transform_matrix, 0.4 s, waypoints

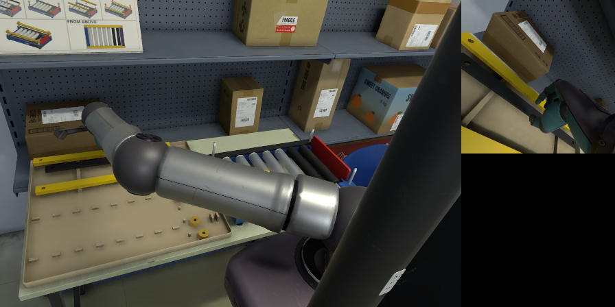R 722 309 53, 2 -18 -98, 100 -1 3, 14, tips 15 26 124, 15 67 125, 6 44 74, -10 40 66, -21 39 59. Base. Camera -157 358 710, 71 -38 -59, -39 -91 13
matrix: 0.014 1.000 0.024 0.722 0.984 -0.010 -0.176 0.309 -0.176 0.026 -0.984 0.053; gripper: 0.014; thumb: 0.015 0.026 0.124; index: 0.015 0.067 0.125; middle: 0.006 0.044 0.074; ring: -0.010 0.040 0.066; little: -0.021 0.039 0.059
base: 0.000 0.000 0.000

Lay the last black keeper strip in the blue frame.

matrix: 0.014 1.000 0.024 0.722 0.984 -0.010 -0.176 0.310 -0.176 0.026 -0.984 0.041; gripper: 0.005; thumb: 0.016 0.031 0.124; index: 0.016 0.062 0.125; middle: 0.006 0.043 0.073; ring: -0.010 0.040 0.065; little: -0.021 0.039 0.058
